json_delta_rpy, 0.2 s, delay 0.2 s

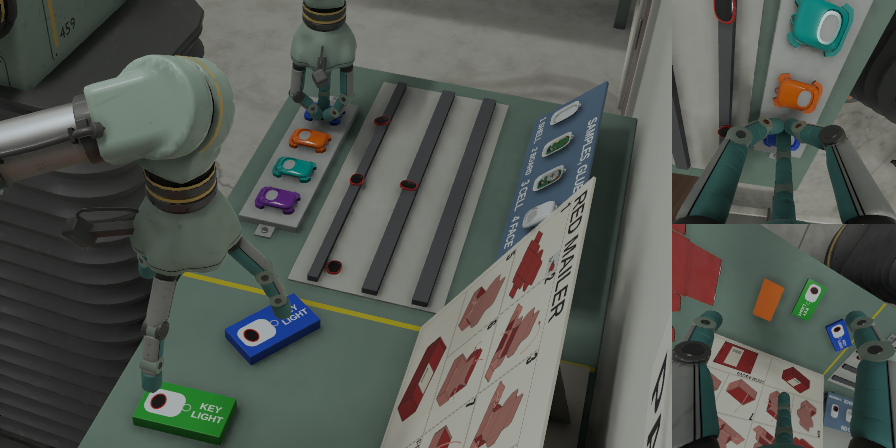R 464 -410 221, 0 0 -100, 0 100 0, 142, tips 0 -82 147, 71 41 147, -71 41 147. L 361 184 36, 0 1 -100, -66 -75 0, 2, tips 0 9 146, 7 -4 147, -8 -5 147. Camera 821 -1009 946, -26 70 -66, 93 36 2

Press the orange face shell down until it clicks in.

{"left": {"position": {"x": -0.1, "y": -1.0, "z": -4.7}, "grip": 0.00}}
